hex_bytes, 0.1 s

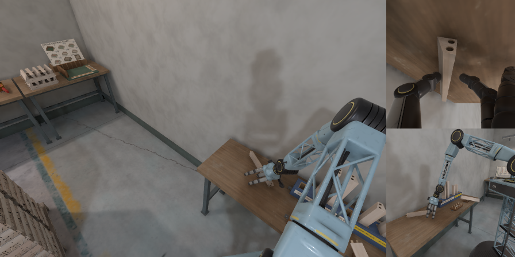R 474 980 713, -5 88 48, -96 9 -27, 41, tips 0 -34 176, 30 121 160, 0 31 178, -30 125 157. Base. Camera 1022, 0 64 77, 100 0 0

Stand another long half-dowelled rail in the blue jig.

7E989B7FD800800800BBC800800800800800800800800800800800800800800800
